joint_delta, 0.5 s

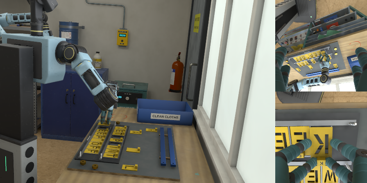R joints -11 47 -12 121 48 -92 8, 328 -275 66, -4 10 -99, 93 37 0, 30, tips 19 -23 131, 19 23 131, -19 14 129, -19 -13 129. L joints 149 66 -114 132 -44 80 64, 302 140 444, -1 -34 -94, 100 0 -1, 112, tips 19 66 131, 19 -66 131, -19 -66 131, -19 66 131. Torso joints 845. Base. Camera -1061 -1124 652, 88 41 -23, 44 -90 7

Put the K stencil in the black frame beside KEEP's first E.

R502490492462507521475501t500500500i500500500m500488495r500512495
